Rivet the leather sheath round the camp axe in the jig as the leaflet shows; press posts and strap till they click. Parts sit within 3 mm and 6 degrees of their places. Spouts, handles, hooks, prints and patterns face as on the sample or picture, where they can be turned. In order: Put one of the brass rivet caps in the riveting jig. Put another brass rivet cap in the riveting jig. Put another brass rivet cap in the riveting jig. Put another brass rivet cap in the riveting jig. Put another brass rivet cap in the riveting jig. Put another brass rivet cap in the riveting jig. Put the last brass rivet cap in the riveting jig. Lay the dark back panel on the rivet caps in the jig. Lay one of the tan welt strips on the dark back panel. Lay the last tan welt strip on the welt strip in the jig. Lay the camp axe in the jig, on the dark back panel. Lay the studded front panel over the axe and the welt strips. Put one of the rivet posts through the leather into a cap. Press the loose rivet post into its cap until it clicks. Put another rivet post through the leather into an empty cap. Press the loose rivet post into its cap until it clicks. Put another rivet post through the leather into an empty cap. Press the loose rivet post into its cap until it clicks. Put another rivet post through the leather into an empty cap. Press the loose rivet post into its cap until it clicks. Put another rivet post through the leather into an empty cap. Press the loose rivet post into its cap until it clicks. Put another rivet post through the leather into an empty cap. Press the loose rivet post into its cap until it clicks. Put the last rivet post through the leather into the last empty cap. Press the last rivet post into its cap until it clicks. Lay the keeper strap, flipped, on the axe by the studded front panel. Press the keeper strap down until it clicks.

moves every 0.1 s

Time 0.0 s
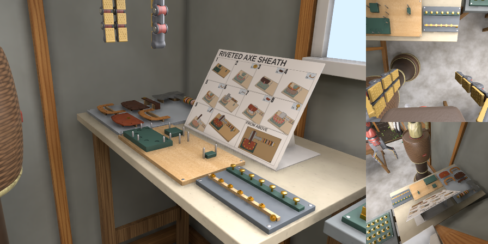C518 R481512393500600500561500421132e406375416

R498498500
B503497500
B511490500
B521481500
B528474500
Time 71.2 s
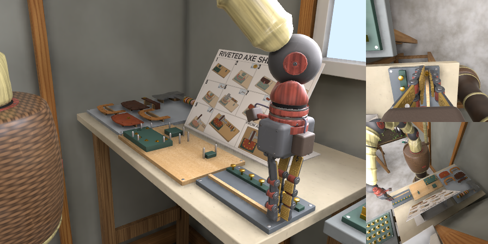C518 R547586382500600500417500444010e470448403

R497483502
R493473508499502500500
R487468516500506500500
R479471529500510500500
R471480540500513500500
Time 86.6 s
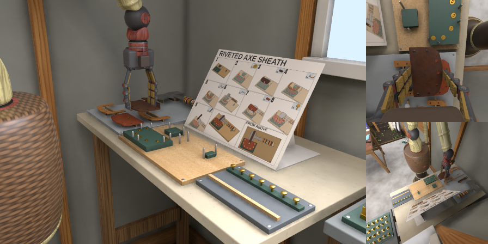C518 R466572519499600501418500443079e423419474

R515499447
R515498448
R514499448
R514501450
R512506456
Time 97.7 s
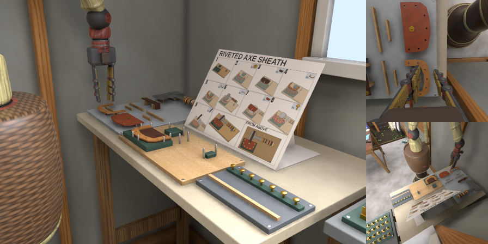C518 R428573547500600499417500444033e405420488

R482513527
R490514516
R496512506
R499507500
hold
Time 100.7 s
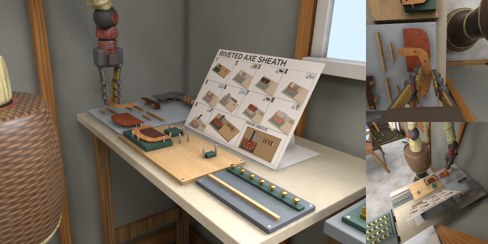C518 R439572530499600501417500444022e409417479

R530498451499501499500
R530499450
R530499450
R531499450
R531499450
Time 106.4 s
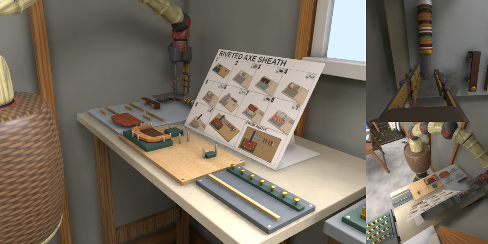C518 R499577598500600499417499444036e442471516

hold
hold
R499503498
R500509498500500501500
R500513498
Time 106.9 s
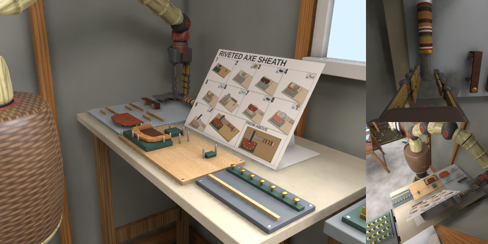C518 R498578598500600500417499444036e442473516

R500513498
R497509500
R496505502501500499464
R497501501
R498500499500500500500
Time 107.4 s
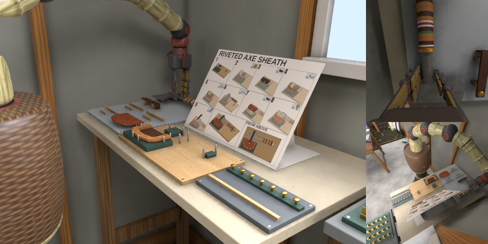C518 R498584599500600500417500444036e442476517

R499499498
hold
hold
hold
hold
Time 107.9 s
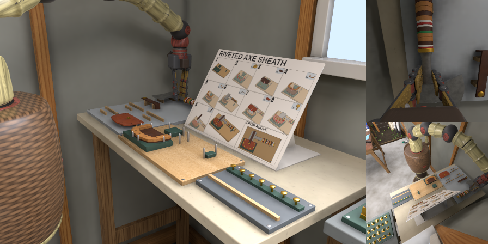C518 R498584599499600500417499444023e442476517

hold
hold
hold
R499497498
hold
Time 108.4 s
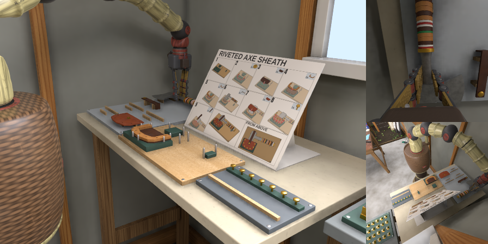C518 R498584599499600500417499444022e442476517

R499496498
hold
hold
R499490498
R498483496
R491473492
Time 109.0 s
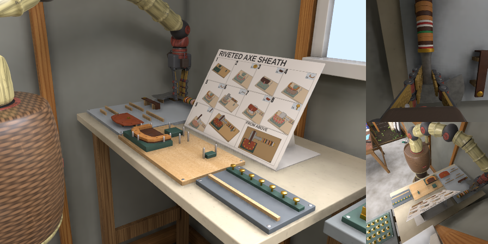C518 R497583598499600500417499444022e442474517

R481467486
R469468477
R460476471
R456485468
R455490468
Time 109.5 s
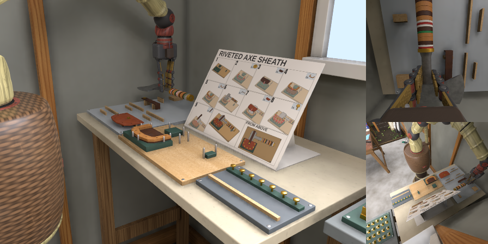C518 R480572587500600501417501444022e431449508

R457493467
R460494464
R467495460
R475494457
R485494453
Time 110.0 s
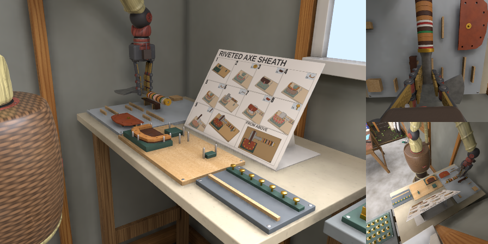C518 R461572567500600501417501444022e421433498

R494495451
R503495448
R511495447
R518495448
R522495449
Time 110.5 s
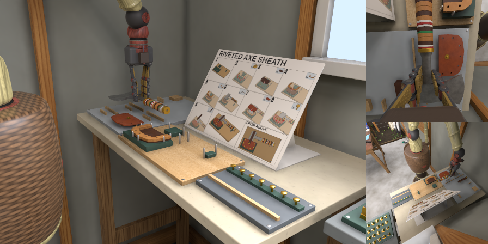C518 R462572543500600501417500444022e422424484

R526495451
R529495453
R531496453
R532496454
R532496454
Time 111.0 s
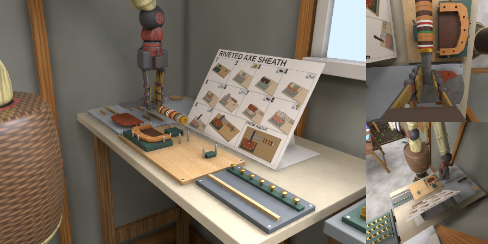C518 R478572515499600501418500443022e429421471

R532496454
R532498454
R531499455
R527501460
R523502467
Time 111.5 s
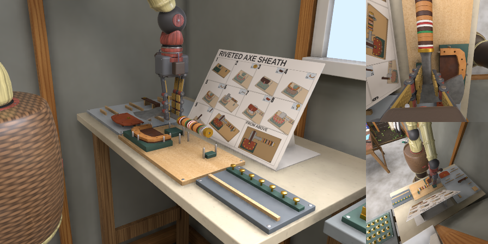C518 R493573494499600501417500444022e438422460

R516504477
R509504487
R503501495
Re509501504
hold
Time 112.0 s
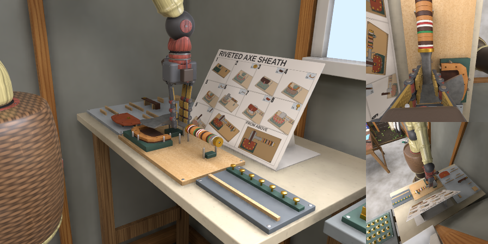C518 R499577485500600500417500444022e442424458

hold
R499500499
R499506499
R499510500
R500510500
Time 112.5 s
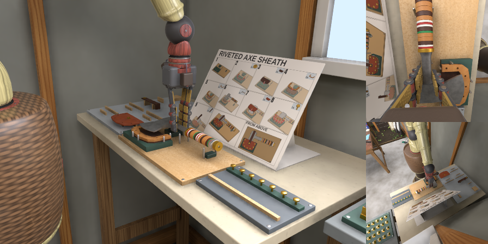C518 R499580485500600500417500444022e444426459

R499507500
R499506499501500500510
R499501499501500500505
hold
hold
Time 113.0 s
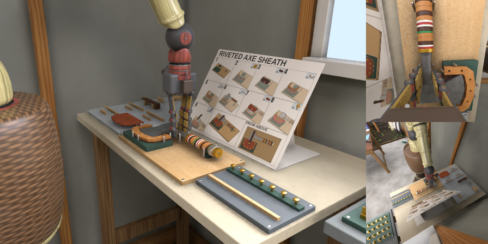C518 R499584485500600501417500444022e447428460

hold
hold
hold
hold
hold
R499493500
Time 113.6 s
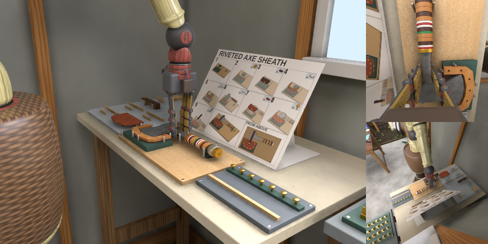C518 R499584485500600501417500444027e447428459

R499486500
R498477501
R495472503500500500540
R485476511500500500540
R473484519500500500540
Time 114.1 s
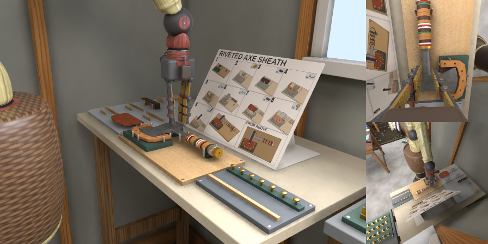C518 R497574488500600501417500444027e440422458

R464492527500500500540
R459495532500500500540
R456498533500500500540
R456498533500500501540
R457498533500500501540
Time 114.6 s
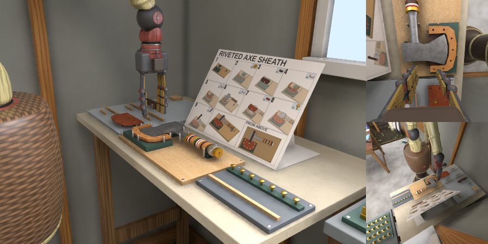C518 R476572504501600500417500444052e428418466

R457499532501500501535
R457501532
R459504531
R465510526500499501500
R473515519
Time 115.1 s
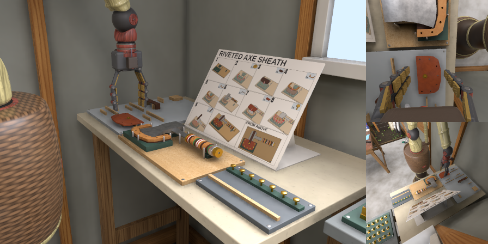C518 R456573520501600500417500444087e418418475

R484517511
R494514504
R499507500
hold
hold
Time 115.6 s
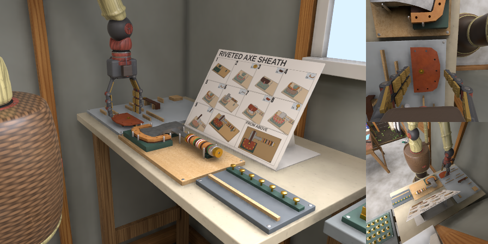C518 R450580525500600500418500443087e418422480

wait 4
R500499499
hold
R500499499
hold
hold
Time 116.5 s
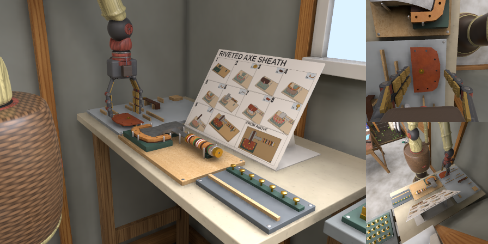C518 R450581525500600500418500443087e418422481

R501503499501501499500
R502507500
R501507500
R500504500
R499503498
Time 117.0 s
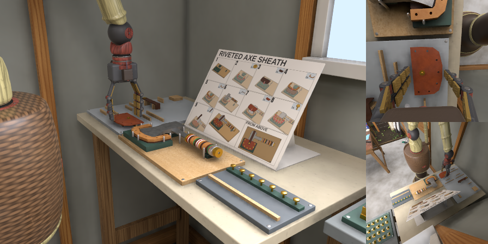C518 R450584526500600500417501444087e420424482

R500503498500500500485
R500502498
R500501499
hold
hold
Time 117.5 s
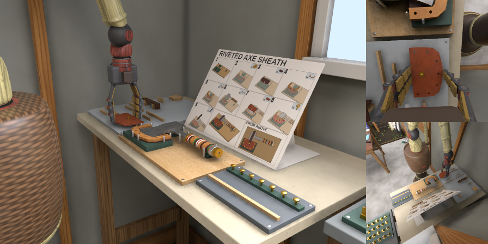C518 R450585525500600500417500444079e420425483

hold
hold
hold
R500492499500500500504
R501484498
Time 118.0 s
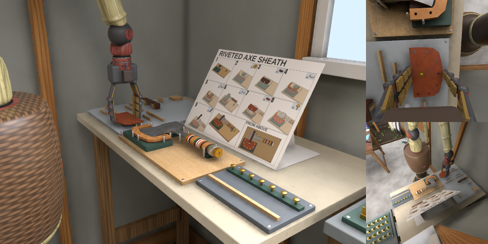C518 R450585526500600500417500444079e420425483

R504475492
R508470483
R517473471
R524481460
R528491454
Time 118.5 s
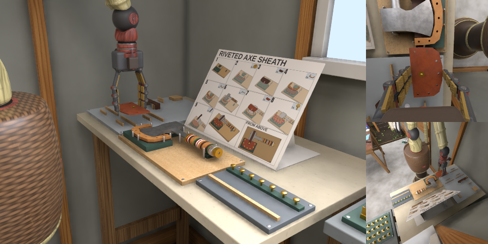C518 R457572514500600501417501444079e419416470

R529497452
R529500452
R528501453
R525505458
R520509466
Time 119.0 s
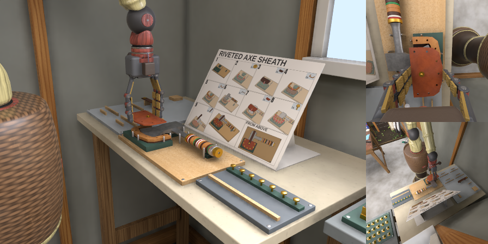C518 R473574488500600501417500444079e426415459

R513512478
R506512489
R501508496
hold
R499498499
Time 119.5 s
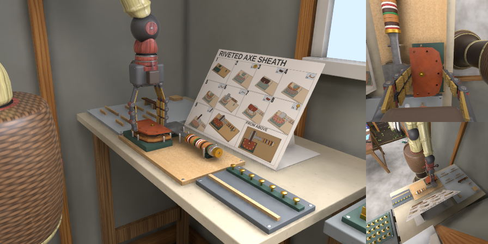C518 R476578484500600500417500444079e431418458

hold
hold
R500502499
R499505499
R499506499
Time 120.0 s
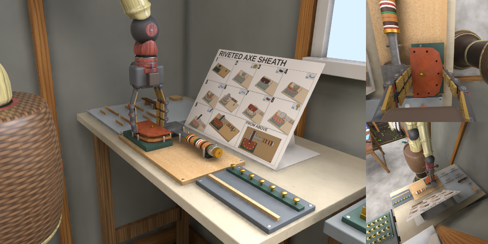C518 R476579484500600500417500444079e432419458

R499505499501500500510
R499503499500500500508
R499500499500500500500
hold
hold
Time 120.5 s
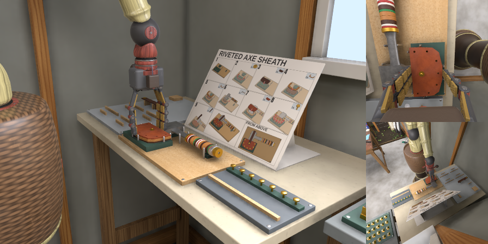C518 R476581484500600500417500444083e433420459

R500499499
hold
hold
R500493499
R501487498
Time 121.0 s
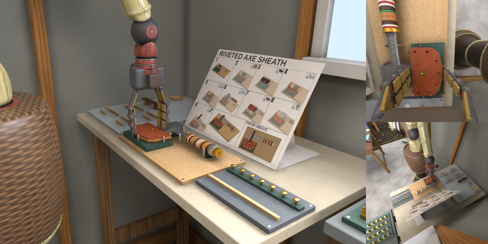C518 R476580484500600500417500444087e432420458

R507481493
R514479485500500500460
R525483476500500500460
R533490469500500500460
R537495465
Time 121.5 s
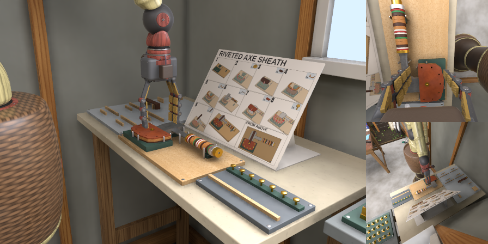C518 R485572475500600501417501444084e433416451

R539497464499500500460
R539499464499500499460
R538499464499500499460
R538499464499500499460
R538498465
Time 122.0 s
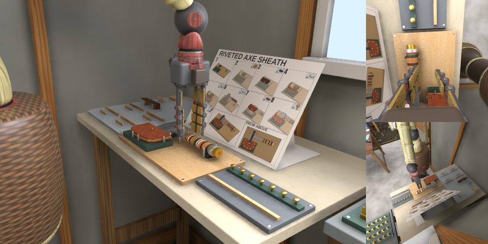C518 R508572454500600501417500444037e444420442

R538499465
R538499465
R538501465
R536504467
R529509473
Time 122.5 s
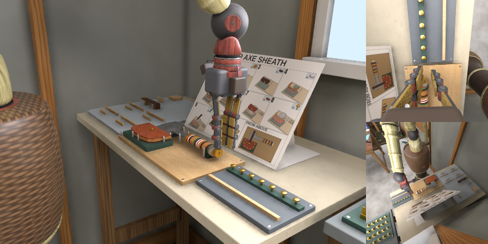C518 R527573437500600501417500444020e455428432

R522514480
R511515488
R503512495
R499505499500500499500
hold
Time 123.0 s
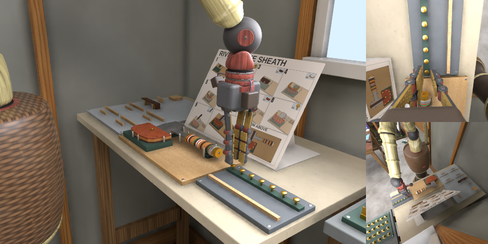C518 R534580431500600500417500444020e462434429

hold
R499499500
hold
hold
R498498502
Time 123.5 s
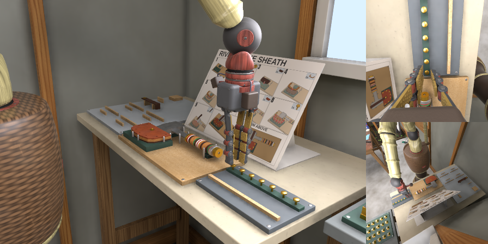C518 R534580431500600500417500444019e462434429

hold
hold
hold
R498502501
R498507501
R498508501
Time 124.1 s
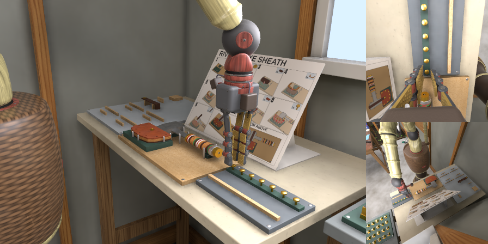C518 R533582431500600500417500444020e462435430

R499506500500500500488
R498503500
R498501500
hold
hold
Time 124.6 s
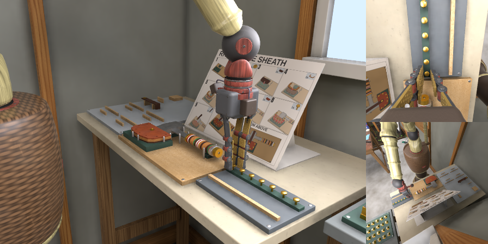C518 R533584431500600500417500444015e464437430

hold
hold
hold
hold
R498492500
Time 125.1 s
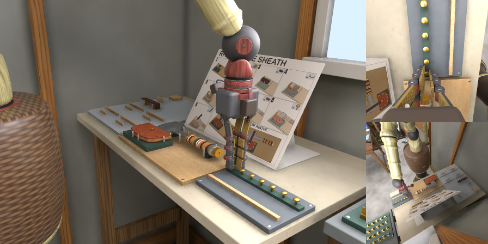C518 R533584431500600500417500444010e464437430

R498485501
R495474503
R489468508
R477470517
R465477525
